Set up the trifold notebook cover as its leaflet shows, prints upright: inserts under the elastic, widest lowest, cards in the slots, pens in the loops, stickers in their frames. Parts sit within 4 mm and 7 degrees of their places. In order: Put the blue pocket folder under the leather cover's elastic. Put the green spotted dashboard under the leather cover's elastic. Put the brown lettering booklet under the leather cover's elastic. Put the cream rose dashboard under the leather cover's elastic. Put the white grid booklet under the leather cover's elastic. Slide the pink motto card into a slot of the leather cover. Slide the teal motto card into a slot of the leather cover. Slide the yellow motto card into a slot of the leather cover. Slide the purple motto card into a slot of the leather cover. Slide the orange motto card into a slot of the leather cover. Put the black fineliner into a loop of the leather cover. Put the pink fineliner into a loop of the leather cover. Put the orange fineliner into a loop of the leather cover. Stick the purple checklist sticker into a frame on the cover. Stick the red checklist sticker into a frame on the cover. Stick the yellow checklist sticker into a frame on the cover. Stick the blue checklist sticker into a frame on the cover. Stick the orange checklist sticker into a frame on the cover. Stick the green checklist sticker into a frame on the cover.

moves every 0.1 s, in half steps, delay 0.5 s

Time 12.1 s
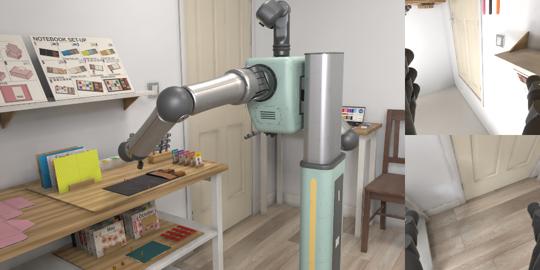C511 R574602777454553572584500554126t500424645i523603629m500574647r477600631e656589670 L442574630513500599401489513126t500576645i523426647m500426647r477426647e484526513

Re506496505 L506480431499494489500e519460490
L509480444499496492500e515464495
L511480451498498493500e511466496
L511480459500498494500e506470500
R502500501 L510482467500498494500e508474499
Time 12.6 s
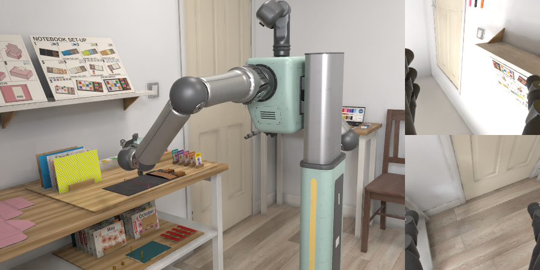C511 R574602777454553572584500554126t500424645i523603629m500574647r477600631e656589670 L440571608500497600400504500126t500576645i523426647m500426647r477426647e492517507

L511484472498500496500e506478500
L508486478498502496500e500482503
L509490484
L506492490498500499500
L505494494
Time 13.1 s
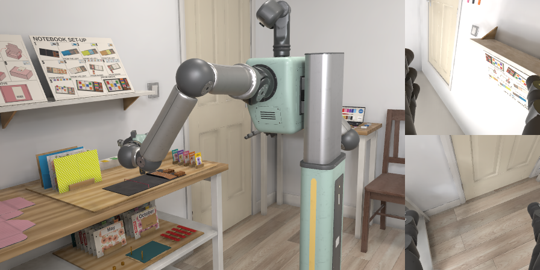C511 R574602777454553572584500554126t500424645i523603629m500574647r477600631e657588670 L442566593497498600401512497126t500576645i523426647m500426647r477426647e495507506

L503494497
hold
hold
hold
hold
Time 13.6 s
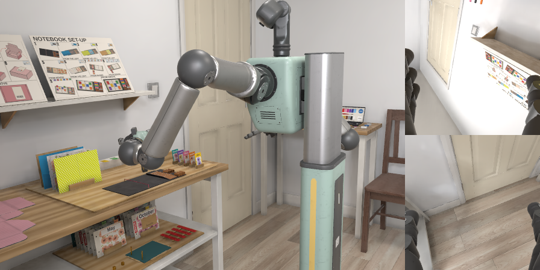C511 R574602777454553572584500554126t500424645i523603629m500574647r477601631e657588670 L443563588497500600401515497126t500576645i523426647m500426647r477426647e496503506

hold
L506498502
hold
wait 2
B500502499
B499506496
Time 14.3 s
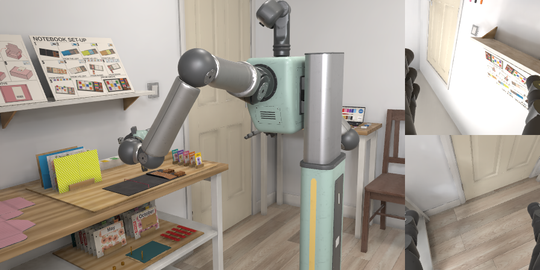C511 R574602777454553572584500554126t500424645i523603629m500574647r477601631e657588670 L444563588497500600401515497126t500576645i523426647m500426647r477426647e496503506

B497513491
B496521486
B495528482
B494534478
B493540474
B492546470
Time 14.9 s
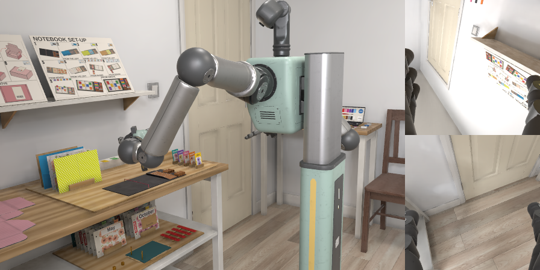C511 R575602775455553572585500553126t500424645i523603629m500574647r477601631e657588667 L443562588498500600401515498126t500576645i523426647m500426647r477426647e494503505

B492551466
B491556463
B491560461
B490563459
B490565457
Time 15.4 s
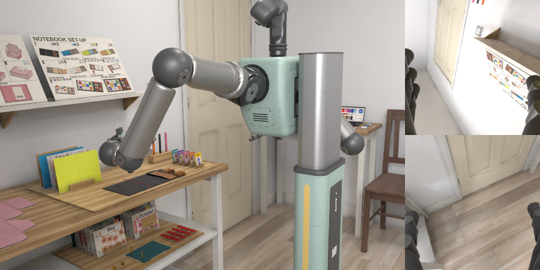C511 R580602757462553576589500545126t500424645i523603629m500574647r477601631e652588642 L432562583507500600401514507126t500576645i523426647m500426647r477426647e476503495

B489568454
L500498500 B490569454
B489570454
B489570454
B489568455
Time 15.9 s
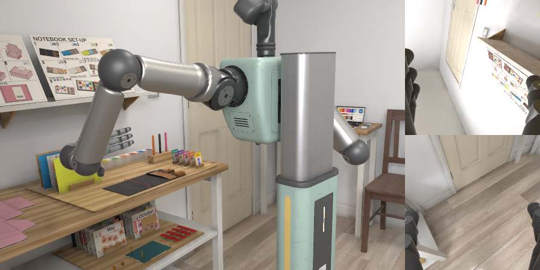C511 R586602726474553581595500531126t500424645i523603629m500574647r477601631e640588602 L413562576522500597404515522126t500576645i523426647m500426647r477426647e443503484

B490568455
B490566456
B490563459
B490560461
B491554464
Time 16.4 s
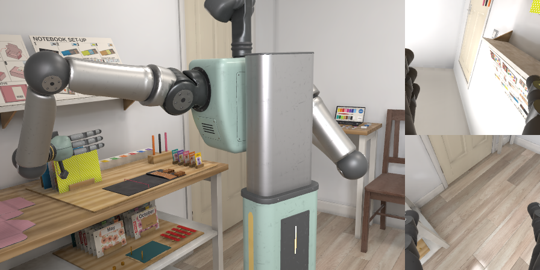C511 R587602690488553584599500514126t500424645i523603629m500574647r477601631e618588558 L390562573539500592409515539126t500576645i523426647m500426647r477426647e404503476

B492551466
B493545470
B494539474
B494533478
B495527483
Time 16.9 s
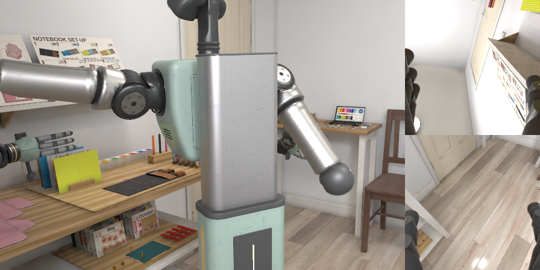C511 R582602659502553585600500498126t500424645i523603629m500574647r477601631e593588524 L370562573553500585416515552126t500576645i523426647m500426647r477426647e368503476

B496520487
B498512491
B499505496
hold
hold
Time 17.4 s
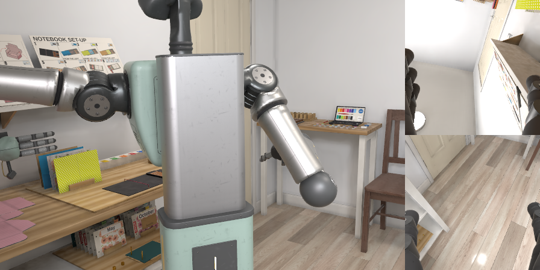C511 R577602640510553584599500489126t500424645i523603629m500574647r477601630e575588505 L357562575561500579421515560126t500576645i523426647m500426647r477426647e347503478

hold
hold
hold
R503508500e500508500 L503506500e500508500
R503524500e500522500 L503520500e500522500
